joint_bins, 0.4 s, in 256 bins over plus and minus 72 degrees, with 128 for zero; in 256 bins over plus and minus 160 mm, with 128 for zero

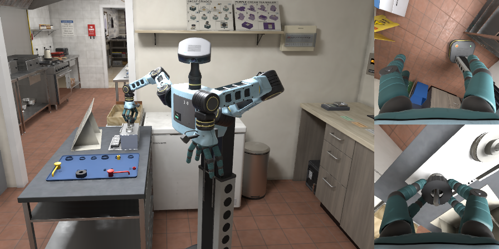R joints 56 120 -98 66 124 -65 -87, 79 -751 167, 0 0 -100, 92 39 0, 36, tips 19 -26 130, 19 27 131, -19 27 131, -19 -26 130. L joints 20 129 -21 106 -54 84 -90, 344 478 368, 0 0 -100, 0 -100 0, 112, tips 19 66 131, 19 -66 131, -19 -66 131, -19 66 131. Torso joints 833. Base. Camera 916 1228 820, -53 -79 -31, -83 55 1

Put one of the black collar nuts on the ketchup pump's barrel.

130 126 124 127 129 130 127 48 128 128 128 129 128 128 128 128 128 129 128 128 128 128 128 128 128 128 128 255 128 128 128 128 128 128 128 128 128 128 128 128 128 128 128 128
